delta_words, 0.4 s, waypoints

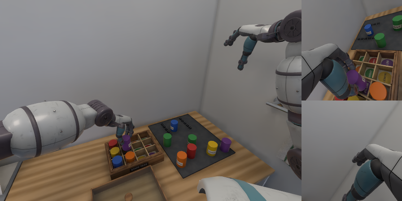R 370 123 644, -7 82 57, -11 -57 81, 119, tips 21 -14 152, 30 130 154, 6 130 155. L -148 514 549, 0 100 0, -37 0 -93, 41, tips 20 -26 153, 34 -88 154, 9 -89 155. Base. Camera 663, -1 48 88, 100 3 0

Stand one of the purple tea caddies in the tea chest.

R left 1 down 1t500500500i500500500m500500500 L down 56 tipaway 0 open 1t500501500i500499500m500499500 B500500500
